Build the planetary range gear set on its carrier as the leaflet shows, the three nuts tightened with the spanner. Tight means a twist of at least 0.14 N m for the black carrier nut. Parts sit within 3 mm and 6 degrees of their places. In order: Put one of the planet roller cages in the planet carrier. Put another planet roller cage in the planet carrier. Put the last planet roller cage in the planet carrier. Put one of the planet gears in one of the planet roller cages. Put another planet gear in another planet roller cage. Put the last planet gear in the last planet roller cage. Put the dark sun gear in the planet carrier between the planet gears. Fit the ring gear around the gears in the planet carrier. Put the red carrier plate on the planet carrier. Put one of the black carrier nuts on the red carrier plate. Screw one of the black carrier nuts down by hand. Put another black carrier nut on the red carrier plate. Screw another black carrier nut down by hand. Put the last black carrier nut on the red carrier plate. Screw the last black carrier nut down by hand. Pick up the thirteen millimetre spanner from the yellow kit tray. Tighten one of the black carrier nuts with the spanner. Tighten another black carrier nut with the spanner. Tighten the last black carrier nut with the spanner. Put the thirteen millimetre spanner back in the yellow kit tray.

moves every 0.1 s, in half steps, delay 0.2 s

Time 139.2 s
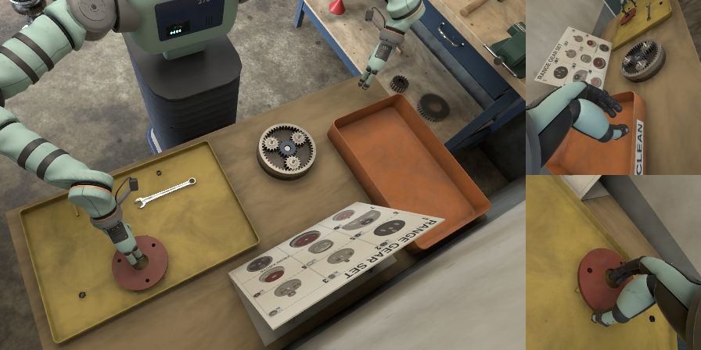C564 R445718297497600505547506412056t512505605i520574606m506574605e374655354 L594682413501600500537500593020t512477604i520445606m506444605e584627503

hold
hold
Ri500499499
Rt500503500m500497500
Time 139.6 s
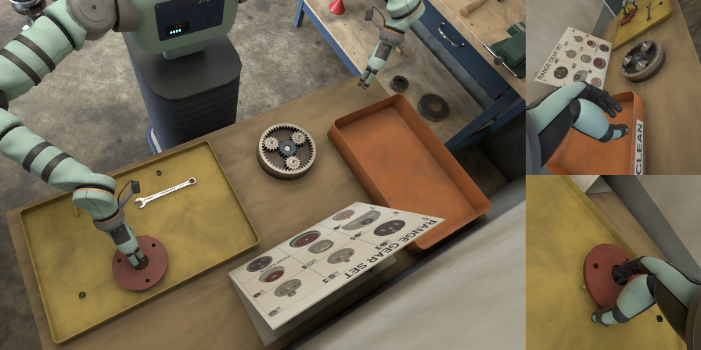C564 R445720297498600504547505412056t512505605i520574606m505574605e374656354 L594682413501600500537500593020t512477604i520445606m506444605e584627503

Rt500504500i500496500m500495500
R498500502t500504500i500494500
Rt500504500m500495501
Rt500504500i500495500m500495500
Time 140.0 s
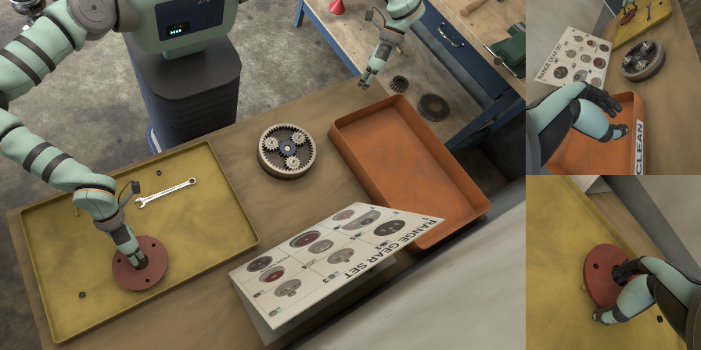C564 R445720297498600504548505412050t512508605i520571605m505571605e374656354 L594682413501600500537500593020t512477604i520445606m506444605e584627503

Rt500499500i500495500m500495500
Ri500499500m500495500
Rt501500500m500500501
Rt501517498i499492500m500493499
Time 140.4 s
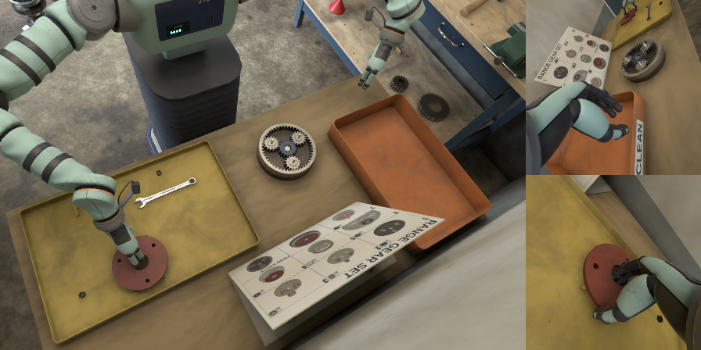C564 R445720297498600504548505412046t512508605i520567605m505567605e374656354 L594682413501600500537500593020t512477604i520445606m506444605e584627503

Rt503534492i498484498m500485496
Rt504543484i498478495m499479493
R498500500507502504500i498478494
R498498500513502507500t504542483i498475493m499476491
R498498500514500509500i498475493
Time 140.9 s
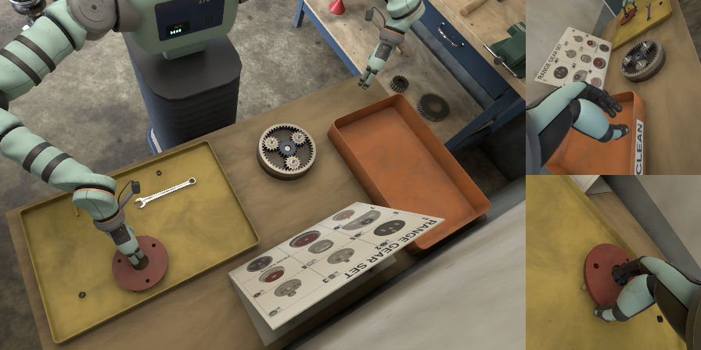C564 R445720297498600505547506412040t513513604i520566605m506566605e375656354 L594682413501600500537500593020t512477604i520445606m506444605e584627503

R498494500512500509500t504536485i498474493m499484494
R498478502507500504500t505537484i499480495m499489497
R498458502
R500424502500500500500
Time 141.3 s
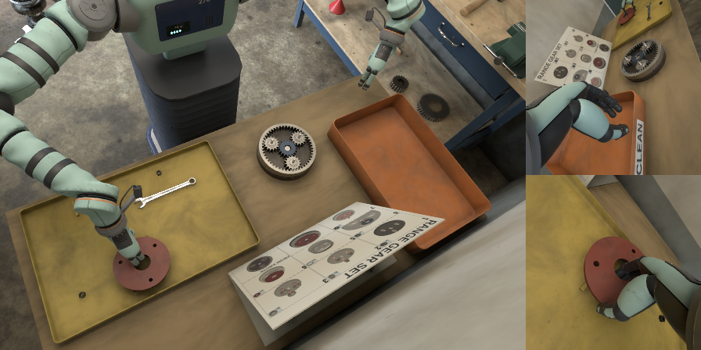C564 R445720297491598516546518413028t512517604i519560604m506556602e378655352 L594682413501600500537500593020t512477604i520445606m506444605e584627503

R506396508502500500500e505454497
R529394527502502500500e514456493
R553412547502504500500e521466490
R575446566502504500500e532478485
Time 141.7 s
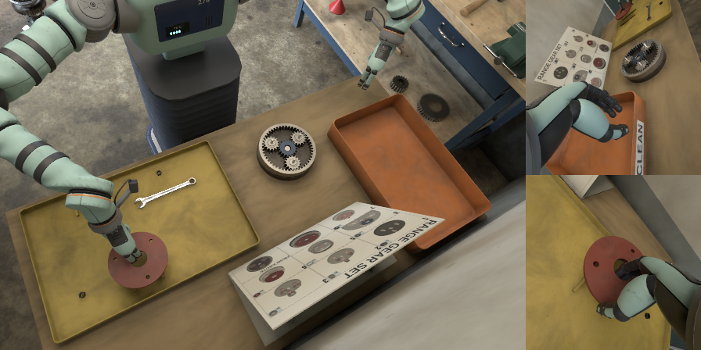C564 R446704298490598518546521413029t512517604i520561604m506557603e378647352 L594682413501600500537500593020t512477604i520445606m506444605e584627503

R589476580500504500500e548490478
R592488584498506500500t506538483
R592492584498506498500
R592492584498506498500
